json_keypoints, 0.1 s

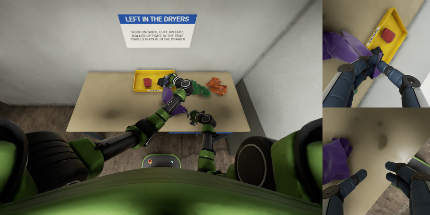R 444 -237 913, 16 11 -98, -82 -54 -20, 34, tips 0 -26 145, 12 25 147, -12 25 147. L 654 -41 1119, 46 32 -83, 68 47 56, 0, tips 0 10 147, 12 -4 147, -12 -7 148. Base. Head 0 63. Camera 96 -2 1813, 45 0 -89, 0 -100 0
{"right": {"points": [424.1, -249.2, 1030.5, 465.9, -222.1, 918.1, 421.9, -251.0, 907.6], "thumb": [0.0, -25.9, 145.5], "index": [11.5, 24.8, 146.9], "middle": [-11.5, 25.1, 146.5]}, "left": {"points": [598.4, -79.6, 1217.8, 661.0, -36.5, 1124.4, 647.3, -45.9, 1113.1], "thumb": [0.0, 10.3, 146.8], "index": [11.5, -4.4, 147.4], "middle": [-11.5, -7.3, 148.3]}, "base": [0.0, 0.0, 0.000], "head": [0.000, 1.100]}

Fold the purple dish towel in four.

{"right": {"points": [430.9, -206.2, 1026.0, 473.0, -182.2, 913.0, 427.4, -208.6, 903.1], "thumb": [0.0, -26.5, 146.1], "index": [11.5, 24.7, 147.0], "middle": [-11.5, 24.5, 146.9]}, "left": {"points": [598.4, -79.4, 1217.8, 661.1, -36.5, 1124.3, 647.4, -45.8, 1113.1], "thumb": [0.0, -17.5, 131.2], "index": [11.5, 16.0, 136.2], "middle": [-11.5, 16.1, 136.3]}, "head": [0.001, 1.099]}
